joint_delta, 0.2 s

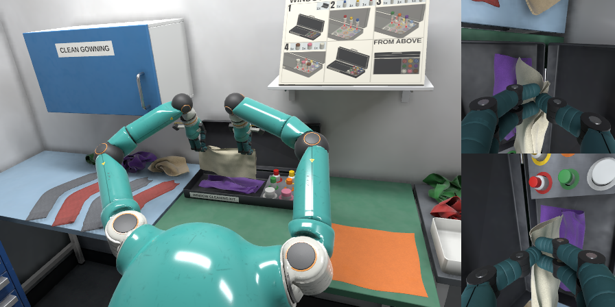R joints 151 33 -79 66 89 -93 -114, 626 50 186, 46 0 -89, -89 1 -46, 0, tips 0 -5 143, 12 5 145, -12 5 145. L joints 137 76 -67 92 -91 94 46, 630 240 184, 47 -1 -88, 88 -1 47, 0, tips 0 6 143, 12 -6 145, -12 -6 145. Torso joints 266. Base. Camera -465 -302 698, 85 33 -42, 33 -94 -8

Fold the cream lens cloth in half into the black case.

R488483495455477521469500t500514492i500488494m500488494 L488480497463476475479501t500486492i500511495m500512494 B500500500
